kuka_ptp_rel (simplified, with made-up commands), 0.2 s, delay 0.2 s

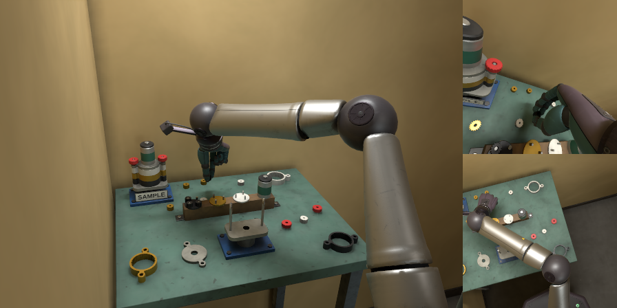R joints 20 47 54 71 -73 65 76, 700 42 83, 0 0 -100, 84 -54 0, 6, tips 15 36 124, 24 56 125, 6 58 125, -10 40 58, -21 40 53. Torso joints 554. Base. Camera -134 406 585, 80 -42 -43, -45 -89 2

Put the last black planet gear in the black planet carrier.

PTP_REL {A1 -0.91, A2 -0.23, A3 -0.45, A4 0.90, A5 0.30, A6 0.87, A7 3.10}
GRIP(0.0)
SET_little({little_x -0.5, little_y 1.0, little_z -0.8})
